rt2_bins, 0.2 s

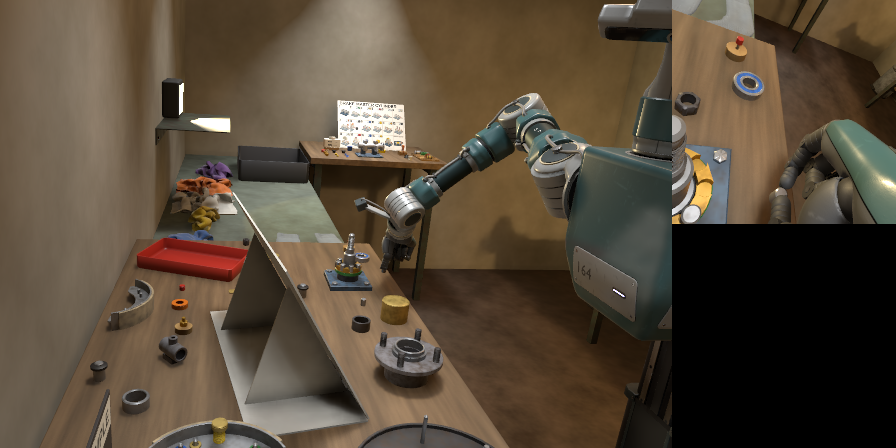R 207 -641 39, 13 -5 -99, -43 -90 -1, 1, tips 18 34 106, 19 56 108, 7 44 64, -10 42 57, -21 41 52. Base. Camera 599 637 555, -19 -94 -29, -98 17 8

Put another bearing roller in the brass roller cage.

0 144 126 141 127 129 162 255 128 128 128 128 128 128 128 128 129 128 127 128 128 128 129 128 128 128
